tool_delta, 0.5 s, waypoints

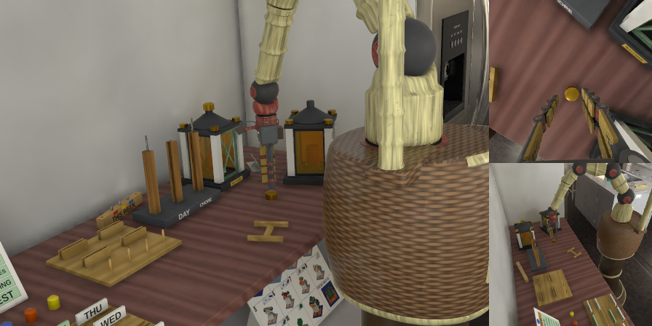R 35 632 1755, 0 100 0, -10 0 99, 51. Base. Camera 697, -2 31 95, 100 7 0

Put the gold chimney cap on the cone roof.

R498504542 B500500500
